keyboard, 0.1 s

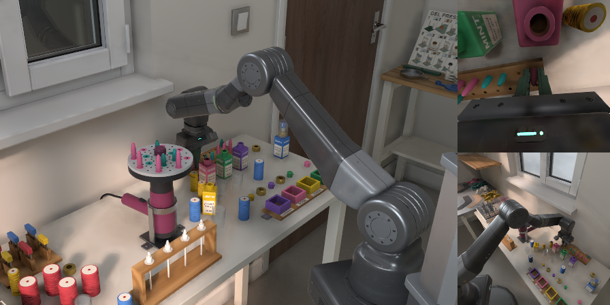R -96 798 1458, -7 99 8, -72 0 -69, 13. Base. Camera 831, 1 46 89, 100 -2 0

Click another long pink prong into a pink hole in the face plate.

> x13
